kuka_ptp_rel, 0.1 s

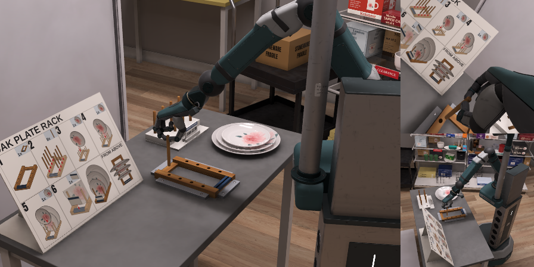R joints -78 27 111 1 9, 159 576 136, -8 10 -99, 33 94 7, 0, tips 18 34 107, 19 54 108, 6 44 63. Torso joints 599. Base. Camera -1357 308 939, 89 10 -45, 11 -99 0

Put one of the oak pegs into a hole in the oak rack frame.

PTP_REL {A1 0.03, A2 -0.04, A3 0.17, A4 -0.25, A5 0.17}
GRIP(0.0)
